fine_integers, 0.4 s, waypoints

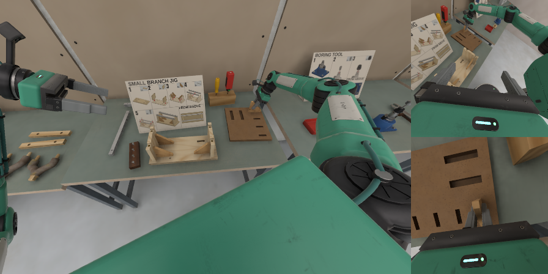R 649 -639 64, 14 31 -94, 91 -41 1, 11. L 512 79 447, -8 -85 -52, -98 -4 21, 110. Base. Camera 124 -35 677, 55 -27 -79, -43 -90 0
64858,-63858,6367,-24537,-15936,-4366,1122,51188,7879,44747,16759,-14361,7175,11000,0,0,0

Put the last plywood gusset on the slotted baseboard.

65039,-61985,9486,-23487,-17394,-4107,21,51143,7906,44761,16742,-14348,7192,11000,-11,2,0
